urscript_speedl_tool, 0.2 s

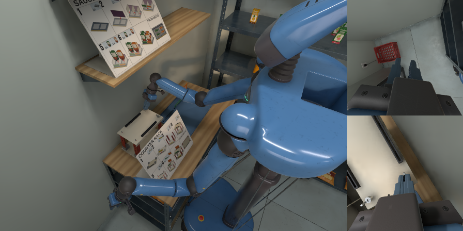R -171 944 965, -33 91 -24, -59 0 81, 3. L -273 1024 344, -42 90 -6, 78 40 48, 21. Base. Camera 1984, 2 73 69, 100 -2 0

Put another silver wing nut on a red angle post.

speedl(in_tool([-0.009, 0.003, 0.021, 0.00, 0.00, 0.00]), a=5) # right
rq_move(255) # right
speedl(in_tool([0.000, 0.000, 0.000, 0.00, 0.00, 0.00]), a=5) # left
rq_move(197) # left
set_base([0.000, 0.000, 0.00])
